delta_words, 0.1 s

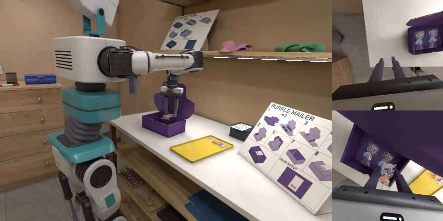R 43 341 1162, 0 100 -1, 93 0 -36, 49. L -219 250 1361, -1 100 0, 72 0 -69, 30. Base. Camera 459, 1 26 96, 100 -5 0

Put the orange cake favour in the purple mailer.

R left 21 away 35 cw 9 close 5 L right 0 tipaway 0 B500500500
